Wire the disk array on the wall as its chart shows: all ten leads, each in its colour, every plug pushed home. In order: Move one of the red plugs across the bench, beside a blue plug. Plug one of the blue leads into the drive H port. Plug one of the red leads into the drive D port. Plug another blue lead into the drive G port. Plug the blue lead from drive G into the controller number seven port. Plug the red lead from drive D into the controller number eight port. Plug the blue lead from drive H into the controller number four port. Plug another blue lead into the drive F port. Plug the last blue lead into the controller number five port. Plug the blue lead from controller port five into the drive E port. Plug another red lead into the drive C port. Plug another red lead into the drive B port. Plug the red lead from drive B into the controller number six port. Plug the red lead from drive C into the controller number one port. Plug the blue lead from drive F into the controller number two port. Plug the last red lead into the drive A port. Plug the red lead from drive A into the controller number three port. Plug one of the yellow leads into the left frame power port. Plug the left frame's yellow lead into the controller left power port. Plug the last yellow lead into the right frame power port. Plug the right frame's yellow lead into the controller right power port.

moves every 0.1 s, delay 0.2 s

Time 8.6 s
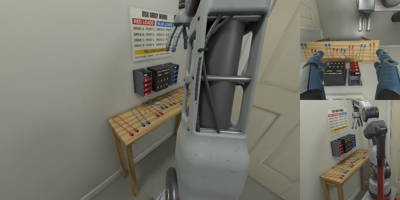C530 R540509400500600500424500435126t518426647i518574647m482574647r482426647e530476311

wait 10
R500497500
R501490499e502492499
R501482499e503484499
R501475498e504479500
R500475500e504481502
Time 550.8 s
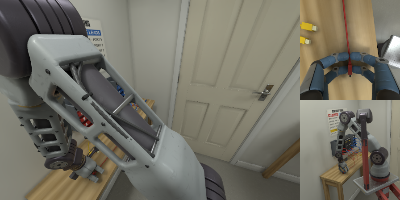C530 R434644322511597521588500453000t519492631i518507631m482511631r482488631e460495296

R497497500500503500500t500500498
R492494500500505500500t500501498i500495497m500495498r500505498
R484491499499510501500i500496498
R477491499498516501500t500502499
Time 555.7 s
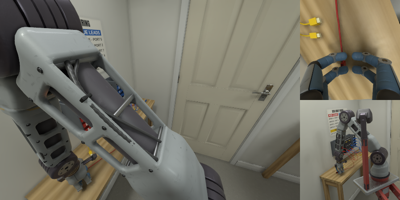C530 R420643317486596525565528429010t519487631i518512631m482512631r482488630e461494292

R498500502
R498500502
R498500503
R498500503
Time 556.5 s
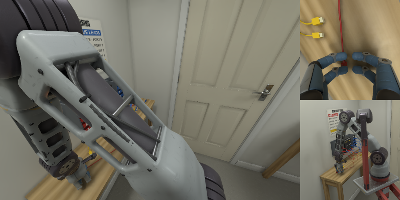C530 R419642319486595526565529430010t519487631i518512631m482513631r482487631e460494293

R498500502
R499500502500502500500
R499500502
R498500503500502500500
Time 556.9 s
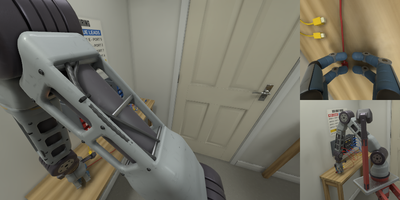C530 R418642320486595526564529429010t519487631i518512631m482513631r482487631e460494293

R497500503500502500500
R497501503500502500500
R498501503499503499500
R498502503498503498500
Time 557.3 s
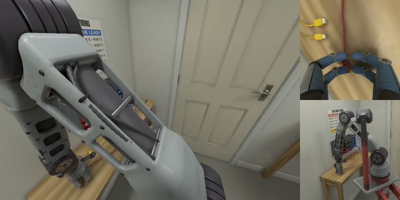C530 R417643321487595527562529427010t519487631i518512631m482513631r482487631e460495294

R498502503497503497500
R497503504496503496500
R498503503494503496500
R498503502494502496500
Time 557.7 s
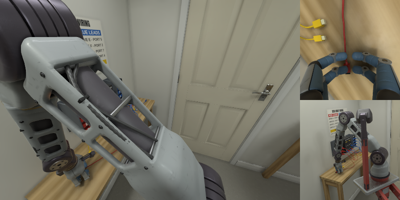C530 R416644323492597523559523423010t519487631i518512631m482513631r482487631e458496296

R499502501495501497500
R499502500
hold
hold
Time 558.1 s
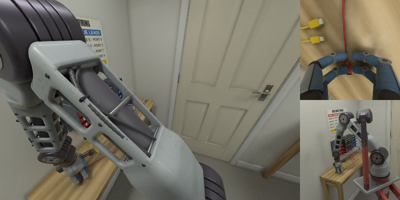C530 R416644323496599517558516420010t519487631i518512631m482513631r482488629e458497298

Rr500498503
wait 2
R500502500r500497503
R499503500r500497504
R498503501500499499500
R497503502500498499500r500496504
R497503503500498499500r500495505
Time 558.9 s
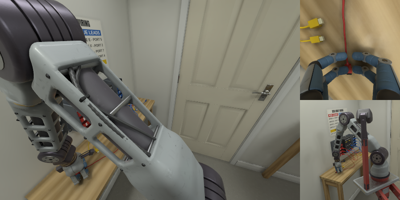C530 R415644323496599516559516421010t519487631i518512631m482513631r482489629e458498298

R496503504501497500500r500494505
R496502504r500493506
R496502504500498500500r500492506
R496503504500498499500r500492506
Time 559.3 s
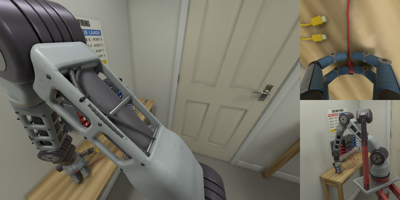C530 R414644324495599516562516423010t519487631i518512631m482514631r482490629e458498299

R496503504500497499500m500498500r500492506
R496503503r500492506
R495503504501498499500m500497499r500492506
R496503503501498499500
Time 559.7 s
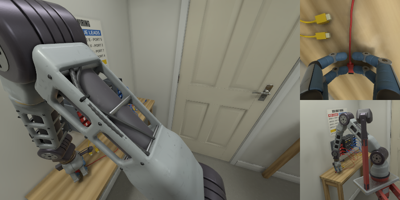C530 R412644326495599516564515425010t519487631i518512631m482515631r482487630e457498300

R497503503m500497499
Rm500497499r500495504
R500501500500500500500m500499500r500503498
Rr500506496
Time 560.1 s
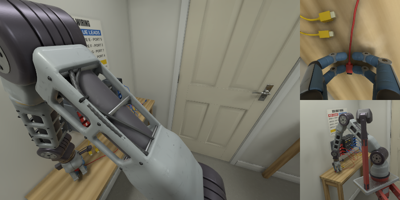C530 R411645326495599516566515426010t519487631i518512631m482512630r482481635e457499300

Rr500506496
Rr500506496
Rr500506497
R500501501499500500500t500499500i500502500m500501500r500504497
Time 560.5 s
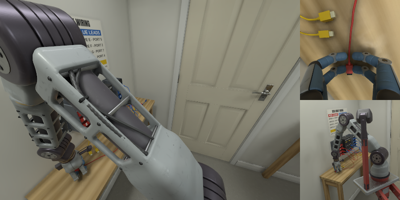C530 R411645326495599516566516426010t519487631i518512631m482513631r482484632e457499300

R500502501495499499500m500501499r500504497
R501504501490499499500
R500503501488499500500
R500502502489500501500
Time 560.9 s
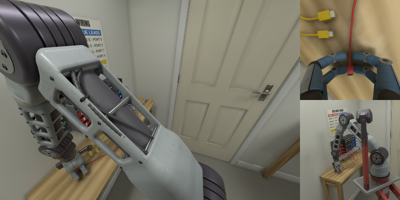C530 R412645326496599509566510426012t519486631i518514631m482516631r482486630e457500302

R499502501491500501500
R499502501494500500500m500498499
R500502500497499500500m500497499
Rr500502500
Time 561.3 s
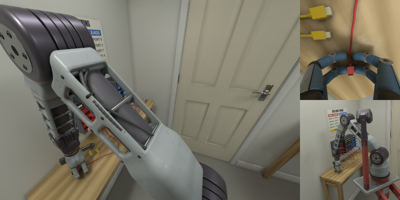C530 R411646326495600496566500425012t519486630i518514630m482516631r482486630e458501307

Rt500499501i500501501
Rm500497499
Rt499498501m500497499
hold
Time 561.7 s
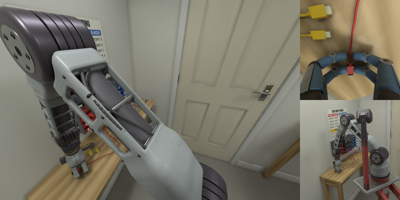C530 R411646326495600495567500426012t519486630i518514630m482516631r482486630e458501307

Rm500496499
R500502500
hold
R500502500499500501500i500502502
Rt500498502
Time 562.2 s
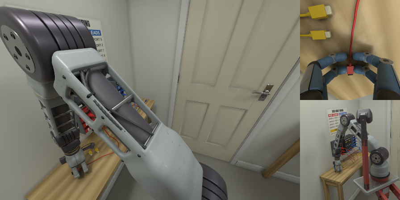C530 R411646326495600495567500426012t518486630i518514630m482515631r482485631e458501307

hold
hold
Rt501501501i500498501m500498499r500501500
Rt501504501i500496501m500499500
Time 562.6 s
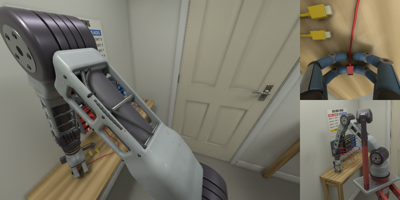C530 R411646326494600495567500426012t518486630i518514630m482515631r482485631e458501308

hold
Rt500504501i500495501r500501500
Rt500503500i500496500m500499499
Rt500503500i500495500
